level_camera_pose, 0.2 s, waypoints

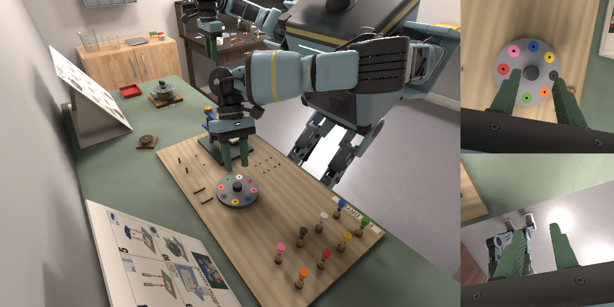R -81 290 945, 0 100 0, -49 0 87, 32. L 4 417 456, 9 89 -46, -83 -19 -52, 41. Base. Camera 522, -2 64 77, 100 3 0
R480573486500600500451500587032 L501604364509589454417481448041 B500500500

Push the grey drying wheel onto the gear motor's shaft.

L501610361517587454408497460041
